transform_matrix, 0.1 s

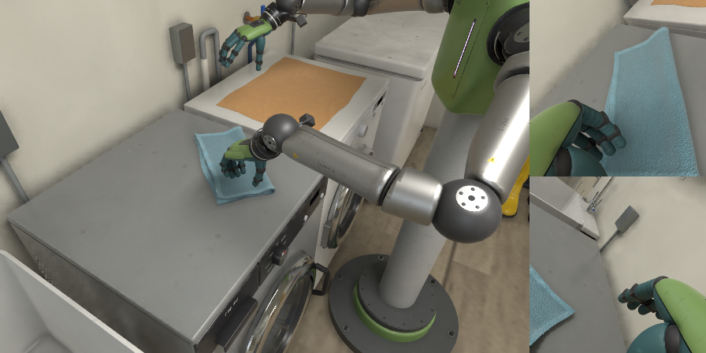R 642 -124 187, 28 18 -94, 73 60 33, 96, tips 15 -12 123, 21 106 124, 4 106 125, -13 107 122, -28 102 103. L 582 235 64, 5 -5 -100, -75 66 -7, 37, tips 15 -21 124, 21 -72 126, 4 -73 126, -13 -73 121, -28 -75 109. Camera 486 904 634, 6 -76 -65, -100 -9 1
right matrix: -0.625 0.731 0.276 0.642 0.780 0.599 0.179 -0.124 -0.034 0.327 -0.944 0.187; gripper: 0.096; thumb: 0.015 -0.012 0.123; index: 0.021 0.106 0.124; middle: 0.004 0.106 0.125; ring: -0.013 0.107 0.122; little: -0.028 0.102 0.103
left matrix: -0.661 -0.749 0.048 0.582 -0.750 0.660 -0.047 0.235 0.004 -0.067 -0.998 0.064; gripper: 0.037; thumb: 0.015 -0.021 0.124; index: 0.021 -0.072 0.126; middle: 0.004 -0.073 0.126; ring: -0.013 -0.073 0.121; little: -0.028 -0.075 0.109

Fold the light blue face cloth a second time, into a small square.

right matrix: -0.625 0.731 0.276 0.643 0.780 0.599 0.179 -0.124 -0.034 0.327 -0.944 0.187; ring: -0.012 0.107 0.121
left matrix: -0.725 -0.687 0.043 0.585 -0.689 0.723 -0.051 0.235 0.004 -0.067 -0.998 0.061; index: 0.021 -0.073 0.126; middle: 0.004 -0.073 0.125; little: -0.027 -0.075 0.109
